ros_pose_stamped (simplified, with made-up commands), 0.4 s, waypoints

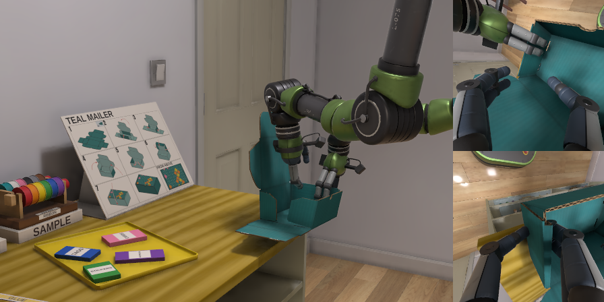R 434 -146 31, 4 46 -89, -12 89 45, 4, tips 0 -6 143, 12 14 145, -12 16 145. L 464 -61 133, 14 -69 -71, -31 65 -69, 61, tips 0 41 145, 12 -37 147, -12 -37 147. Base. Camera -248 1217 478, 59 -78 -20, -80 -60 1
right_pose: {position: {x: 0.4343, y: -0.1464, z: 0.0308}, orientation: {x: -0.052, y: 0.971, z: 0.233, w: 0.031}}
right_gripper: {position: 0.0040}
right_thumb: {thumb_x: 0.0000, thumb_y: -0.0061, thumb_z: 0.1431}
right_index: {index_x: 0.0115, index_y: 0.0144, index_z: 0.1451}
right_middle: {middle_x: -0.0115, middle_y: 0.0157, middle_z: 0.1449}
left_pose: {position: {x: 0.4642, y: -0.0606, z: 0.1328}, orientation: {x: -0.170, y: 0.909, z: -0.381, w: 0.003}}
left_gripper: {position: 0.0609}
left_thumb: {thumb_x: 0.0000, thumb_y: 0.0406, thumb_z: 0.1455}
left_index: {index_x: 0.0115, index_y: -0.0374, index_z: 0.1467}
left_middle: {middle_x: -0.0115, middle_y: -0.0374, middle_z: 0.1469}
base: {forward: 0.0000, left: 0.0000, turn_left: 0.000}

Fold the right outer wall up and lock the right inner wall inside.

right_pose: {position: {x: 0.4340, y: -0.1470, z: 0.0301}, orientation: {x: -0.055, y: 0.969, z: 0.237, w: 0.032}}
right_gripper: {position: 0.0000}
right_thumb: {thumb_x: 0.0000, thumb_y: 0.0089, thumb_z: 0.1361}
right_index: {index_x: 0.0115, index_y: 0.0031, index_z: 0.1398}
right_middle: {middle_x: -0.0115, middle_y: -0.0006, middle_z: 0.1377}
left_pose: {position: {x: 0.4452, y: -0.0095, z: 0.1327}, orientation: {x: -0.244, y: 0.879, z: -0.408, w: -0.024}}
left_gripper: {position: 0.0745}
left_thumb: {thumb_x: 0.0000, thumb_y: 0.0455, thumb_z: 0.1456}
left_index: {index_x: 0.0115, index_y: -0.0451, index_z: 0.1466}
left_middle: {middle_x: -0.0115, middle_y: -0.0451, middle_z: 0.1469}
base: {forward: 0.0000, left: -0.0005, turn_left: 0.000}
